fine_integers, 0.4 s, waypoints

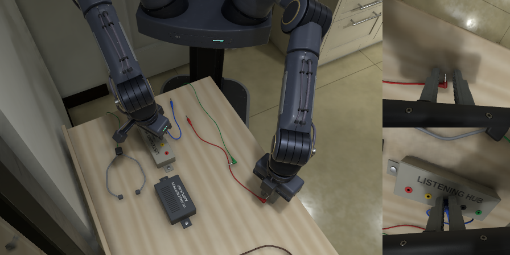R 568 -78 845, -17 9 -98, -46 -89 0, 7. L 693 245 816, 3 -2 -100, 62 78 0, 20. Camera 1097 97 1667, -57 -8 -82, -14 99 0
56820,-7750,84451,-29887,7331,2898,661,69265,24520,81551,10205,29280,-169,2008

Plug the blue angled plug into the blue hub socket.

56843,-7733,84363,-29841,7324,2921,0,69304,24535,81403,10207,29276,-160,2008
